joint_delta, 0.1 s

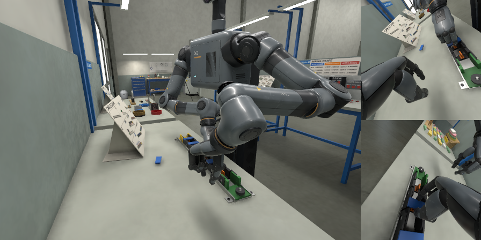R joints 29 12 -93 110 4 -70 42, 225 193 54, -1 -7 -100, 42 91 -7, 10, tips 17 27 123, 25 62 125, 6 45 64, -14 43 56. L joints -16 53 10 116 92 -84 -70, 385 353 120, 1 -4 -100, -16 99 -4, 12, tips 17 -26 123, 25 -66 125, 6 -44 75, -13 -40 67. Torso joints 791. Base. Camera 657 702 410, -47 -84 -27, -87 49 -3

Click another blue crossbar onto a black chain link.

R478537493514450569516490t504518495i498484494m500500500r500500500 L500500500499500500499501t500500500i500500500m500500500r500501499 B500500500
